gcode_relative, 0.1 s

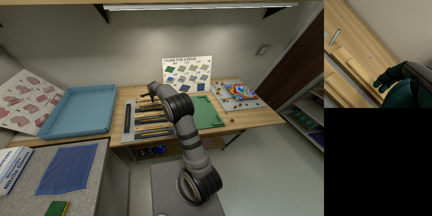R 630 130 70, 0 0 -100, 100 -1 0, 43, tips 12 11 104, 18 67 105, 3 67 105. Base. Head -9 49. Camera 17 148 654, 65 -10 -75, -15 -99 0

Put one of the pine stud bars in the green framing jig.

G91 G1 X0.0 Y4.4 Z-8.2 A0.0 B0.0 C0.0 S43.1
